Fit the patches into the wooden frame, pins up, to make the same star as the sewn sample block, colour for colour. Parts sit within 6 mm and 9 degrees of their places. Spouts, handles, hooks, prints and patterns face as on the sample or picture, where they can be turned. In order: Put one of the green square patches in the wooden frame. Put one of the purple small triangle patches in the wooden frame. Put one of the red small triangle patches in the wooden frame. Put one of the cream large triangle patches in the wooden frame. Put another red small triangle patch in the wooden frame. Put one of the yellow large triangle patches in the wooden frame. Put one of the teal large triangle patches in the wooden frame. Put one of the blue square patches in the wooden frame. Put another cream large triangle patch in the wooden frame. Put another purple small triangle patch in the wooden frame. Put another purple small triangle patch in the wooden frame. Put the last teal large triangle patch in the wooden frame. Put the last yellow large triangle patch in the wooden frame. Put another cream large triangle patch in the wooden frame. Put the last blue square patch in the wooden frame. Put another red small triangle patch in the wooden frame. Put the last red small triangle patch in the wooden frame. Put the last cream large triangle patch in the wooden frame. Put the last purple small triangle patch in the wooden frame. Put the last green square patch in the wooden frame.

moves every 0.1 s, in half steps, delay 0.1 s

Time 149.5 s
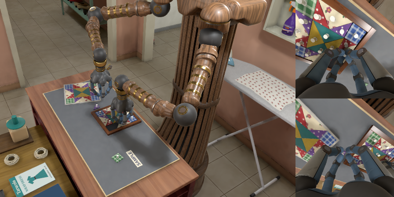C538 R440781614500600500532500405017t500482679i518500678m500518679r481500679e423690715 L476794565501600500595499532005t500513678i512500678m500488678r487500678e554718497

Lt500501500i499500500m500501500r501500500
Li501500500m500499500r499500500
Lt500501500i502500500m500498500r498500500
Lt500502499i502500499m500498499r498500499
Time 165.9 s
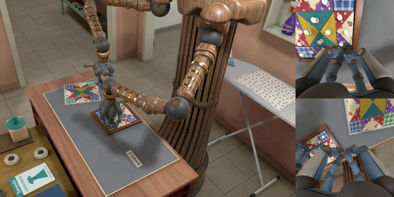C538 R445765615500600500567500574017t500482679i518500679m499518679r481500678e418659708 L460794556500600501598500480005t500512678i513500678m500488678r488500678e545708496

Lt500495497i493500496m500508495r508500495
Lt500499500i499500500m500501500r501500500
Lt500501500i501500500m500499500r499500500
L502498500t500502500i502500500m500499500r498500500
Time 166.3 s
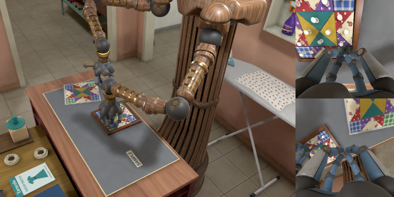C538 R445765615500600500567500574017t500482679i518500679m499518679r481500678e418659708 L460794556500600501598500480007t500513679i513500678m500487679r487500678e545708496

Lt500502499i502500499m500498499r498500499
Lt500503499i503500499m500497499r497500499
hold
Lt500502500m500497500
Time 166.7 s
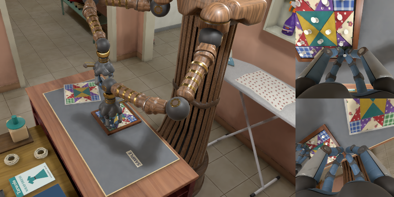C538 R445765615500600500567500574017t500482679i518500679m499518679r481500678e418659708 L460794556500600501598500480011t500516678i516500678m500485678r485500678e545708496

L502494500t500501501i501500501m500498501r498500501
L502484500t500501501i501500501
L502470500e491480495
L504458501
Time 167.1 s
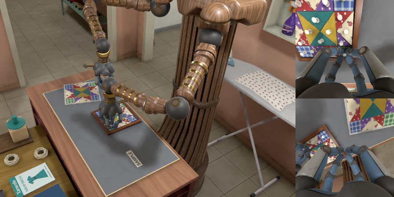C538 R445765615500600500567500574017t500482679i518500679m499518679r481500678e418659708 L460792555500600501598500480016t500518679i518500678m500482679r483500678e545708495

L509450497
L518452491
L533450483
L551446471
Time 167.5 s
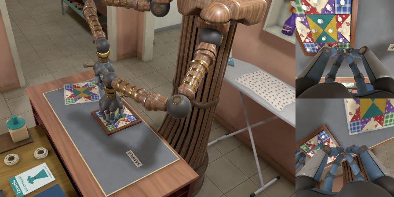C538 R445765615500600500567500574017t500482679i518500679m499518679r481500678e418659708 L462782555500600501598500480017t500518679i518500679m500482679r482500678e546702492

L564438463e554464466
L573432459500500498500
L576428455
L575428457
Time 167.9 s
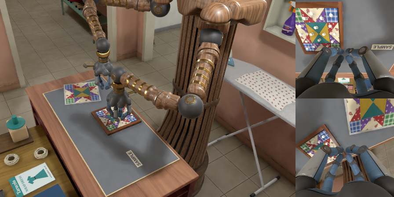C538 R445765614500600500567500574017t500482679i518500679m499518679r481500678e418659708 L475769547500600500598500480017t500518679i518500679m500482679r482500678e559695485

L569436462
L556448468
L538464479e534474489
L522480489
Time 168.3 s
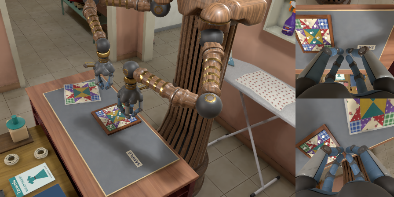C538 R445765614500600500567500574017t500482679i518500679m499518679r481500678e418659708 L489755538500600501598501480017t500518679i518500679m500482679r482500678e575689479

L509492497
hold
L502498502
hold
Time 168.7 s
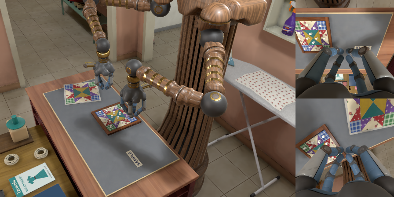C538 R445765614500600500567500574017t500482679i518500679m499518679r481500678e418659708 L492753537500600501598500480017t500518679i518500679m500482679r482500678e578686478

hold
hold
hold
hold
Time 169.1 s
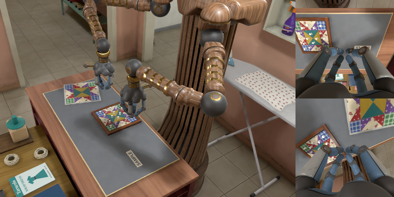C538 R445765614500600500567500574017t500482679i518500679m499518679r481500678e418659708 L492753537501600501598500480017t500518679i518500679m500482679r482500678e578686478

hold
hold
hold
hold
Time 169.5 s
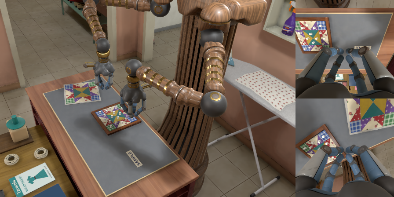C538 R445765614500600500567500574017t500482679i518500679m499518679r481500678e418659708 L492753537501600501598500480017t500518679i518500679m500482679r482500678e578686478

done
